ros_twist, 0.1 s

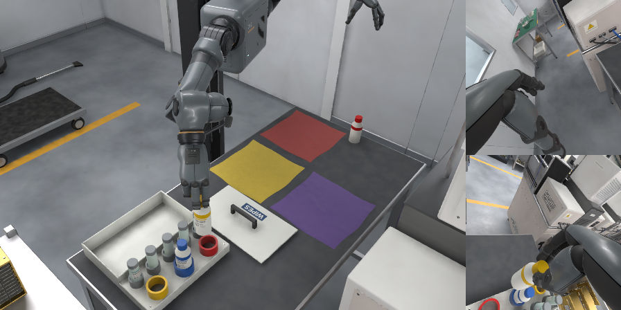R 320 -814 299, 2 -1 -100, 45 -89 1, 18, tips 17 28 123, 25 63 125, 6 63 125, -13 42 57. L 478 266 359, -1 -1 -100, -100 0 1, 96, tips 17 13 122, 29 -106 123, 6 -107 125, -18 -107 121. Base. Camera 700 -1469 1039, -32 71 -63, 91 41 0

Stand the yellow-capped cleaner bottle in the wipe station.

right_twist: {linear: {x: -0.124, y: -0.181, z: 0.000}, angular: {x: -0.02, y: 0.01, z: -0.22}}
right_gripper: {position: 0.004}
right_thumb: {thumb_x: 0.000, thumb_y: 0.000, thumb_z: 0.000}
right_index: {index_x: 0.000, index_y: 0.000, index_z: 0.000}
right_middle: {middle_x: 0.000, middle_y: 0.000, middle_z: 0.000}
right_ring: {ring_x: 0.000, ring_y: 0.000, ring_z: 0.000}
left_twist: {linear: {x: 0.000, y: 0.000, z: 0.000}, angular: {x: 0.00, y: 0.00, z: 0.00}}
left_gripper: {position: 0.096}
left_thumb: {thumb_x: 0.000, thumb_y: 0.000, thumb_z: 0.000}
left_index: {index_x: 0.000, index_y: 0.000, index_z: 0.000}
left_middle: {middle_x: 0.000, middle_y: 0.000, middle_z: 0.000}
left_ring: {ring_x: 0.000, ring_y: 0.000, ring_z: 0.000}
cmd_vel: {linear: {x: 0.000, y: 0.000}, angular: {z: 0.00}}
